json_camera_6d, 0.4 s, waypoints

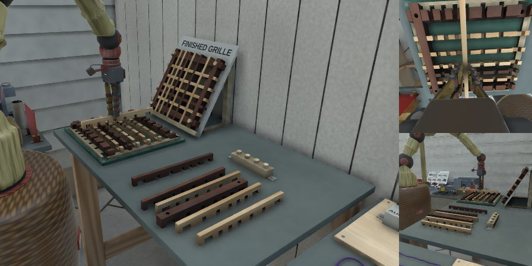R -329 -84 1307, -2 93 37, 62 30 -73, 11. Base. Camera 1386, 2 -92 -39
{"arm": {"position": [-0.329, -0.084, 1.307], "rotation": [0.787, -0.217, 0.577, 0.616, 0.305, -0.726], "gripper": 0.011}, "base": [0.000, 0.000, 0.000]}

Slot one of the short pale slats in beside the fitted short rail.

{"arm": {"position": [-0.377, -0.102, 1.365], "rotation": [0.787, -0.218, 0.577, 0.616, 0.312, -0.723], "gripper": 0.000}, "base": [0.000, 0.000, 0.000]}
